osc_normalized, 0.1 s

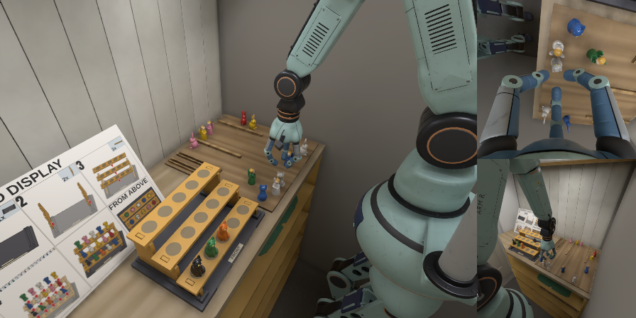R 340 0 117, 0 1 -100, 94 -33 0, 27, tips 0 -22 147, 19 11 146, -19 11 146. Base. Camera 118 630 643, 40 -67 -62, -86 -51 0

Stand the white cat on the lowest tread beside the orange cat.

[-0.003, -0.014, -0.034, 0.000, -0.002, -0.008, 0.61, 0.000, 0.000, 0.000, 0.000, 0.000, 0.000, 0.000, 0.000, 0.000, 0.000, 0.000, 0.000]
